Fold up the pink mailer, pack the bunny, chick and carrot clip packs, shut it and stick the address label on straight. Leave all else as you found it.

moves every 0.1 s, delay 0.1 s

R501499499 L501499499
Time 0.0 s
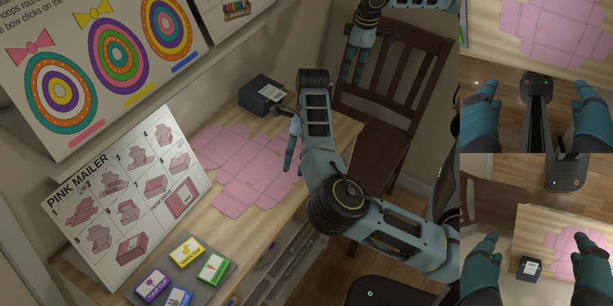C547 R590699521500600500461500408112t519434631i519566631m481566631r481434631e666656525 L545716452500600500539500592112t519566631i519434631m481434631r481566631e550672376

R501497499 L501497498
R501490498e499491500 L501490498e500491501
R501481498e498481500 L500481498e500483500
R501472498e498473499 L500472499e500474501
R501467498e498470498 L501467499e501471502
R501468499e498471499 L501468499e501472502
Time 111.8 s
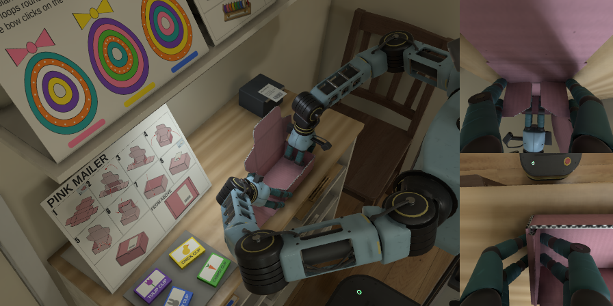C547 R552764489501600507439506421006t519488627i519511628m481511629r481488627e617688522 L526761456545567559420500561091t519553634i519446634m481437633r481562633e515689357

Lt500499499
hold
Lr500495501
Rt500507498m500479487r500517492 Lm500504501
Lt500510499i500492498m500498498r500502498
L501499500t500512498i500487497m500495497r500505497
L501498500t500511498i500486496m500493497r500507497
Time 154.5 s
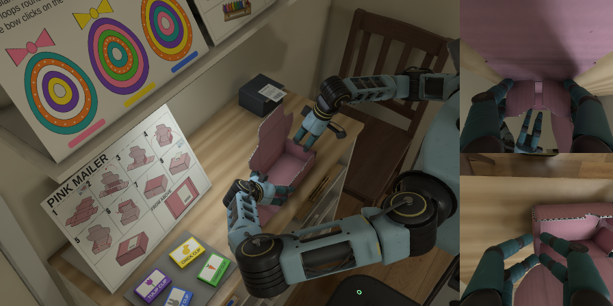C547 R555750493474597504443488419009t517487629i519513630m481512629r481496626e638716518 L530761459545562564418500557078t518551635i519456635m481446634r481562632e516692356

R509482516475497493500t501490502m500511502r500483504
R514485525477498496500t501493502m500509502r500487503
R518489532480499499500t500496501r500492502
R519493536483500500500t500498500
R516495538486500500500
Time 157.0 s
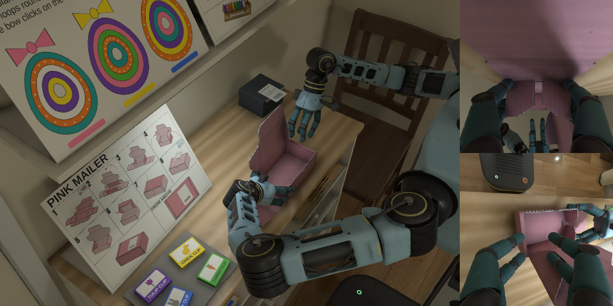C547 R551740492481590461444458428035t518475631i519526631m481525631r481474631e636713519 L530761459545562564418500558078t518550635i519456635m481446634r481562632e516692356

R480503503
hold
hold
hold
R501500500500500500500
Rm500502500
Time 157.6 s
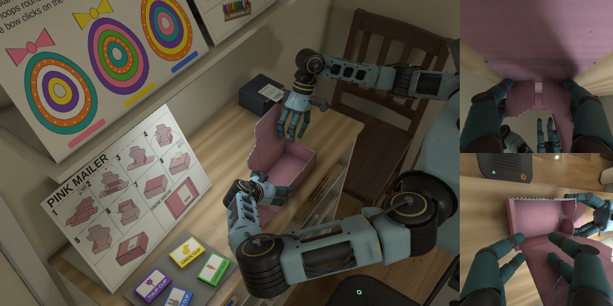C547 R545741493481590461445458428035t518475631i519526631m481527631r481474631e629712517 L530761459545562564418500557078t518550635i519456635m481446634r481562632e516692356

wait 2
R512500495502500502500t500496500i500504500m500506500r500496500 Lt501480501i499532497m499544498r499456502
R525501492503500505500t500493500i500506500m500509499r500494500 Lt501479501i499534496m499545498r499455502
R536500491504501506500t500492500i500507500m500511499r500493500 Li499534496m499545498r499454502
R540499495503500505500i500506500m500509499r500494500 Li499534496m499545498r499454502
R539497501502500503500t500494500i500507500m500511499r500493500 Li499534496m499545498r499454502
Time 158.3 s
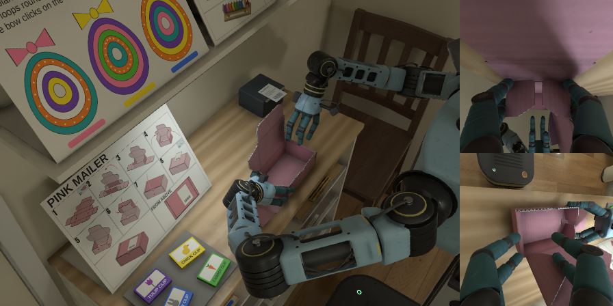C547 R552741491476591465446458427048t518467631i519531631m481535631r481469631e636714519 L530761459545562564418500557078t518550635i519456635m481446634r481562632e516692356

R537497507501498502500t500494500i500507500m500505500r500493500e538498506 Li499534496m499545498r499454502
R531498511502491505500t500493500i500508500m500504501r500492500e533497504 Li499534496m499545498r499454502
R523499512504483509500t500494500m500501501r500494500 Li499534496m499545498r499454502
R515501511506477512500t500493500i500508500m500504501r500492500 Li499534496m499545498r499454502
R509502509506474514500 Li499534496m499545498r499454502
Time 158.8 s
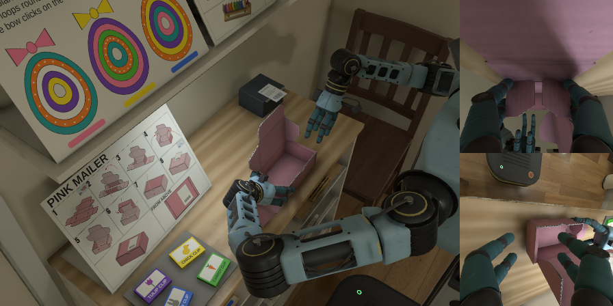C547 R565741494472590466459457420067t518458631i519541631m481543631r481459631e652713522 L530761459545562564418500557078t518550635i519456635m481446634r481562632e516692356

R505504508507473515500t500493500i500508500m500507500r500492500 Li499534496m499545498r499454502
R502503507507473515500m500505500 Li499534496m499545498r499454502
R501504507507474515500t500492500i500508500m500508500r500492500 Li499534496m499545498r499455502
R501504507507474515500t500495500 Li499534496m499545498r499454502
R501504507506474515500t500492500i500508500m500508500r500492500 Li499534496m499546498r499455502
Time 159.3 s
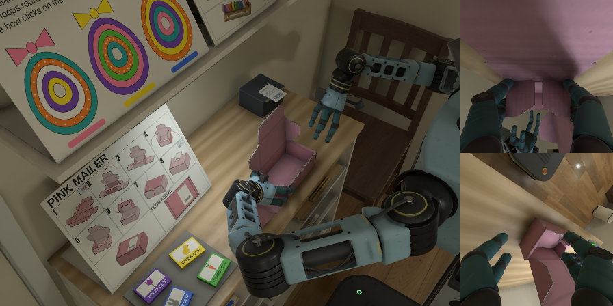C547 R567742498467587462502461408087t518448631i519551631m481551631r481449631e659712522 L530761459545562564418500557078t518550635i519456635m481446634r481562632e516692356

R501504507507474515500 Li499534496m499546498r499455502
R501503507507474515500t500492500i500508500m500508500r500492500 Li499534496m499546498r499455502
R501503507507474516500i500506500r500494500 Li499534496m499546497r499455502
R501504507506474516500t500493500i500508500m500508500r500492500 Li498534496m499546497r499455502
R501505507506474516500m500506499 Li498534496m498546497r498455502
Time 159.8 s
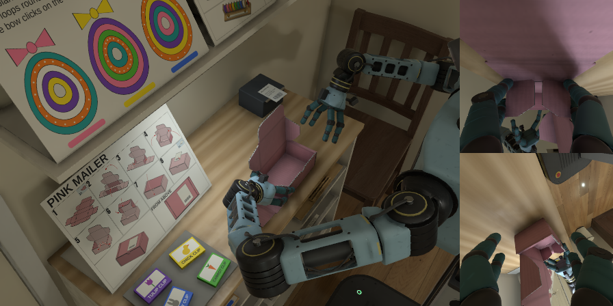C547 R567744501464583457545475414108t518437631i519562631m481562631r481438631e662711522 L530761459545562564418500557078t518550635i519456635m481446634r481562632e516692356

R500506507506474516500t500493498i500508498m500507498r500493498 Li498534496m498546497r498455502
R499508507506474516500t500495497i500506497m500506497r500494497 Li498534496m498546497r498455502
R498514506503477516500t500493495i500508495m500508495r500492495 Li498534496m498546497r498455502
R496521505500481516500 Li498534496m498546497r498455502
R494529503495489514500 Li498534496m498546497r498455502
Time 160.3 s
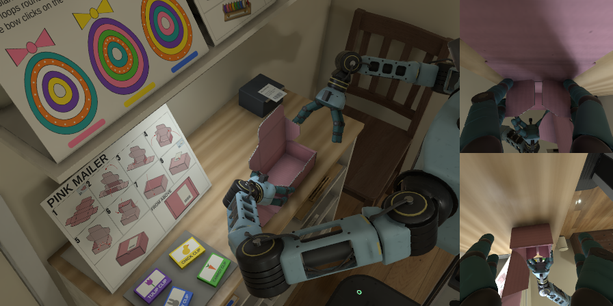C547 R566747504462577449576495436112t518428627i519572628m481572628r481428628e662712521 L530761459545562564418500557078t518550635i519456635m481446634r481562632e516692356

R490533500492495512500i500501499 Li498534496m498546497r498455502
R486530491491499508500 Li498534496m498546497r498455502
R482523482493500506500 Li498534496m498546497r498455502
R479514474494500505500 Li498534496m498546497r498455502
R478507470495501504500 Li498534496m498546497r498455502
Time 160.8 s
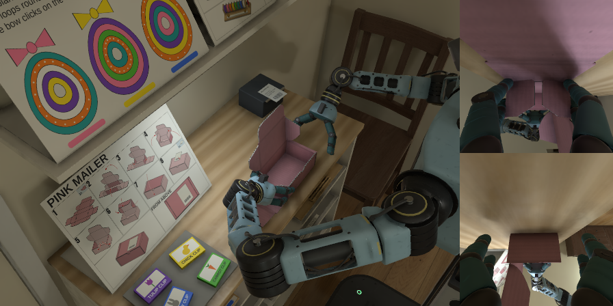C547 R560759501456565438581500442112t518426626i519574626m481575626r481425626e660719517 L530761459545562564418500557078t518550635i519456635m481446634r481562632e516692356

R478502469494501504500 Li498534496m498546497r498455502
R479499470494501505500t500504503i500496503m500495503r500505503 Li498534496m498546497r498455502
R487497480t500510505i500490505m500489505r500511505 Lt502478501i498534496m498546497r498455502
R495496491t500510505i500490505r500511505 Li498534496m498546497r498455502
Rt500510503i500490503m500491503r500499500 Li498534496m498546497r498455502
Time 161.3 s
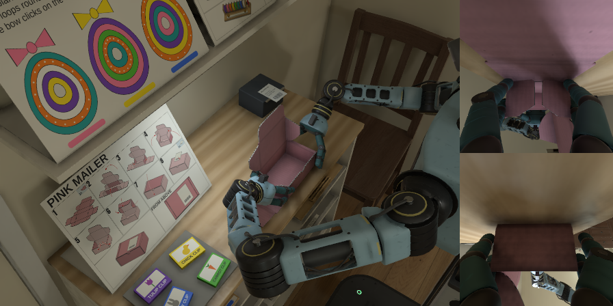C547 R552760490452558434581500441112t518432629i519568629m481568629r481431629e654725512 L530761459545562564418500557078t518550635i519456635m481446634r481562632e516692356

R502498500t500496498i500487501m500487501r500495498 Li498534496m498545498r498455502
R502502499i500487501m500486501 Li498534496m498545498r498455502
R501505500i500502500m500488500 Lt501484501i499526498m499535500r499466504
Rt500513504i500494502m500495502r500510504 Lt500495501i500509501m500512502r500489503
Rt500526507i500474503m500476503r500529509 Lt500501500i500499500m500499500r500501500
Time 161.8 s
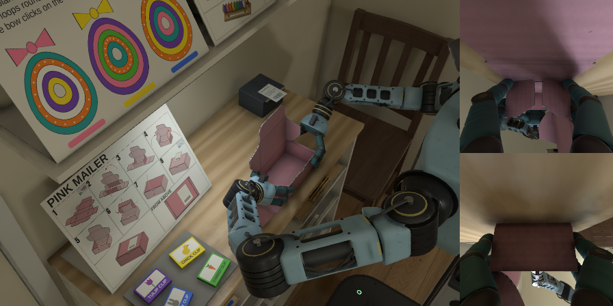C547 R552760489452557434581500441112t518430628i519559631m481555631r481427627e654725512 L530761459545562564418500557078t518550635i519456635m481446634r481562632e516692356

R500502500t500535506i500454499m500456499r500546508 Lt500503501i500496501m500497501r500503500
R501502499t500535504i500449496m500449495r500546505 Lt500506500i500494501m500495500r500504499
Rt500533503m500448495r500543504 Lt500517495i500478495m500487495r500510495
Ri500451496m500452496 Lt501522491i500470490m500485493r500510494
Lt501518491i500466486m500489494r500504497
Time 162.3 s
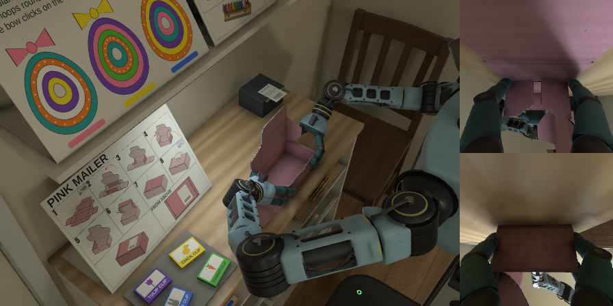C547 R552760490452557434581501441102t519439631i519557632m481555631r481436631e654725512 L530761459545563564418500558099t518562633i519447635m481436632r481570629e516691357

Lt501507496i500480490m500495497
Lt500500499i500496498
L499499499i500504502
L496498495t500492503i500515507m500511504r500490504
Rr500540503 L493497490499501500500t500498502i500505503m500501501r500498501
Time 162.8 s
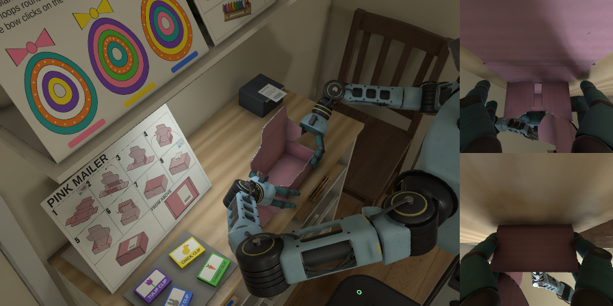C547 R552760490452558434581500441102t519439631i519557632m481555631r481436631e654725512 L530762459545563564418500558112t519572627i519426627m481428628r481572627e516692357

L490496485499501501500t500493503i500515506m500513505r500487505
L490496485t500500501i500499500m500498500r500501500
Rr500539504 L492497489499500501500t500502499i500496498m500496498r500504498
Lr500507498
L499500498m500496498
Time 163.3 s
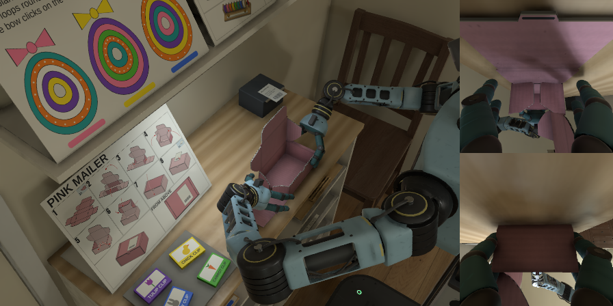C547 R552760490452558434581500441102t519439631i519556632m481555631r481437630e654725512 L526761454544564563419499558112t519569629i519432630m481432630r481568629e517690353

L501500499
hold
Ri500450496r501538504
L497497495499500500500t500497502i500504502m500504502r500496502
L491493487496499501500
L488489481492495500500t500496502i500505502m500504502r500492502
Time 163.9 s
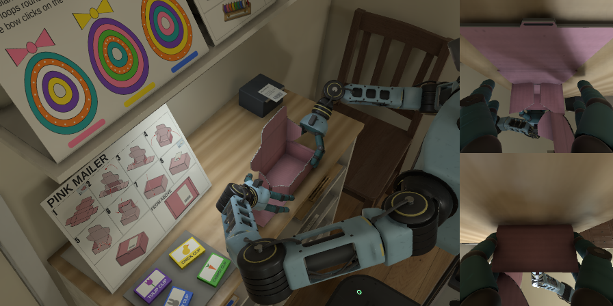C547 R552760490452558434581500441102t519439631i519556632m481555631r481437630e654725512 L525760453544565562419500558112t519569629i519431629m481431629r481569630e517690352

Rm501451496r501537504 L489487482489489496500t500495501i500505501m500503501r500494501
L492489487487484492500i500504501m500507501r500495500
L495491492487482489500t500494501i500506501r500495500
L497493495487481488500t500494500i500506500m500506500r500495500e498485501
Rt499531503i501449496m501451496r501536504 L498494497487481488500t500495500m500505500r500495500e498486502
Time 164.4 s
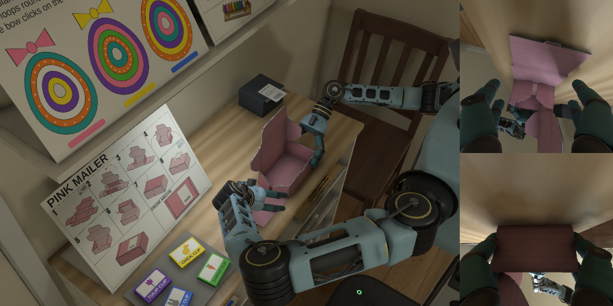C547 R552760490452558434581500441102t519439631i519556632m481555632r481437630e654725512 L521756447539571559410516541107t519561631i519438631m481439631r481560631e517684348

L499494498488480488500t500491500i500510500m500505500r500495500
L501495499488480488500t500495500i500505500m500505500r500495500
L502495500488480487500t500495500i500504500
L502496502488480487500t500493500i500512501m500513501r500487501
Ri501449496m501451496r501535505 L503497504488481487500t500496500i500504500m500504500r500496500
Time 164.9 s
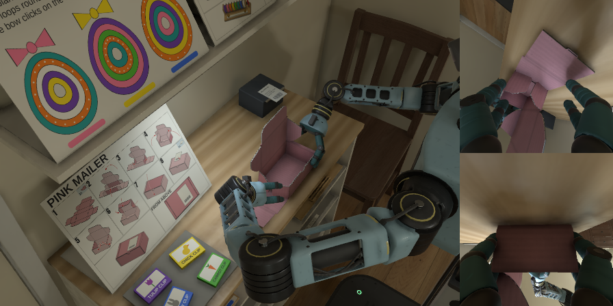C547 R552760490452558434581500441102t518439631i519556632m481555632r481437630e654725512 L521754446535575556408537509089t519552631i519447631m481446631r481553631e516679348

L504498505488481488500t500496500i500504500m500509500r500491500
L505498506488480488500t500494500i500504500r500496500
L506500506488480488500t500491500i500513500m500512500r500488500
L506501508488480488500t500497500i500503500m500503500r500497500
L507501509488480488500t500495499i500509499m500504499r500497499
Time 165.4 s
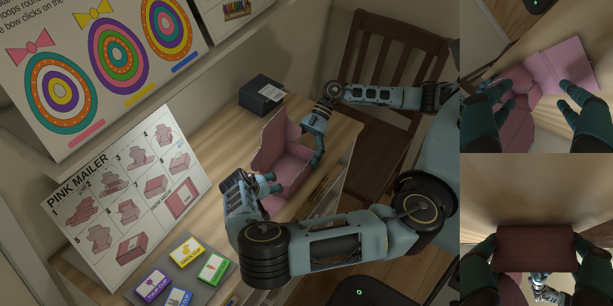C547 R552760490452558434581500441102t518438630i519556632m481555632r481436630e654725512 L522754448533578553418552475067t519541631i519459632m481460632r481541632e515675352

Ri501448496m501451496r501535505 L507502510488480487500t500492500m500506500r500494500
L508502510488480487500t500491499i500513498m500513498r500487498
Ri501448496m501451496r501534505 L508502510488480487500t500496500i500504500m500504500r500496500e497497519
Re498503497 L508502510488480488500t500495500i500505500m500505500r500495500
L507502508490484490500t500495500i500504500m500505500r500495500
